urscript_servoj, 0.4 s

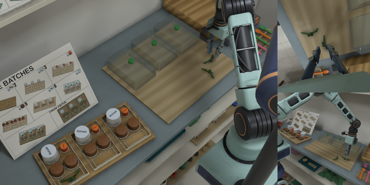R joints 30 50 -18 83 18 50 -144, 461 -380 70, 0 0 -100, 100 0 0, 31. Torso joints 421. Base. Camera -168 673 1251, 46 -42 -79, -67 -74 0
servoj([0.5166, 0.8736, -0.3165, 1.4543, 0.3184, 0.8701, -2.5088])
rq_move(197)
set_torso([0.421])
set_base([0.000, 0.000, 0.0000])

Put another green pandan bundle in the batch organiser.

servoj([0.5241, 0.9093, -0.3024, 1.4541, 0.3237, 0.8333, -2.5108])
